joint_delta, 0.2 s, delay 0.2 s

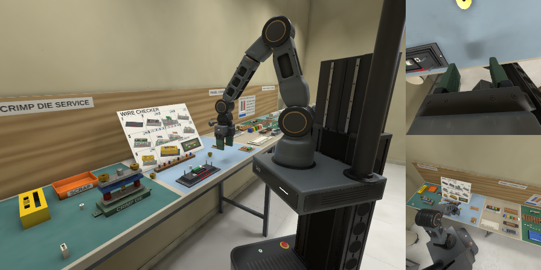R joints 46 9 138 0 33 8, 267 -217 84, 0 0 -100, -81 -58 0, 61. Torso joints 467. Base. Camera 539 589 366, -19 -95 -26, -98 21 -3

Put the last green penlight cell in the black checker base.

R700491513493495307500
